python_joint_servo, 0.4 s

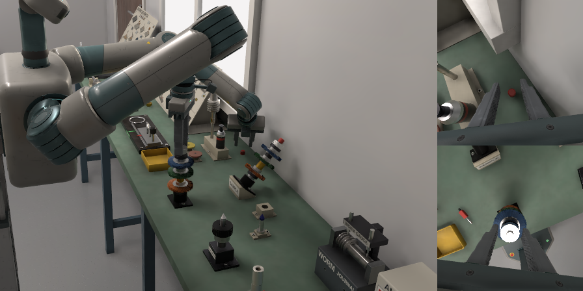R joints 126 14 -117 122 114 -60 125, 443 -17 1041, 0 0 -100, -54 -84 0, 48. L joints 96 14 -122 71 -105 84 128, 773 237 899, 24 55 -80, 92 -39 0, 42. Torso joints 706. Base. Camera -14 -1385 1730, 35 83 -43, 93 -37 5
right.servo_j([2.203, 0.250, -2.043, 2.126, 1.998, -1.039, 2.183])
right.gripper.move(0.048)
left.servo_j([1.681, 0.238, -2.136, 1.238, -1.832, 1.466, 2.232])
left.gripper.move(0.042)
torso.move(0.706)
base.move(0.000, 0.000, 0.000)

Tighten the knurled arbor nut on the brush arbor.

right.servo_j([2.080, 0.297, -1.905, 2.124, 1.920, -1.187, 1.254])
